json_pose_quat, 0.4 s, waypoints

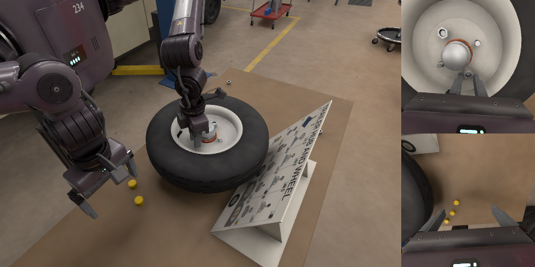R 338 -261 221, -1 1 -100, -25 -97 -1, 110. L 438 -3 158, 0 0 -100, 66 -75 0, 25. Base. Camera 624 -442 664, -25 66 -71, 95 32 -4
{"right": {"position": [0.338, -0.261, 0.221], "rotation": [0.004, -0.992, 0.125, 0.008], "gripper": 0.110}, "left": {"position": [0.438, -0.003, 0.158], "rotation": [0.001, -0.936, -0.352, 0.002], "gripper": 0.025}, "base": [0.000, 0.000, 0.000]}

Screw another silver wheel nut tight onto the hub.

{"right": {"rotation": [0.005, -0.993, 0.120, 0.006]}, "left": {"position": [0.444, -0.005, 0.158], "rotation": [0.000, -0.690, -0.724, -0.001]}, "base": [0.000, 0.000, -0.001]}
